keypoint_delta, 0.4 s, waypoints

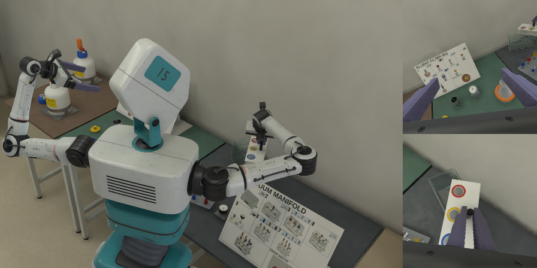R 287 1190 1587, 13 84 53, 97 0 -24, 13. L -442 910 1622, 65 51 57, 55 20 -81, 128. Base. Camera 1416, 1 59 81, 100 -2 0

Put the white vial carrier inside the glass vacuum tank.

R481500539453500488428500512 B500500500
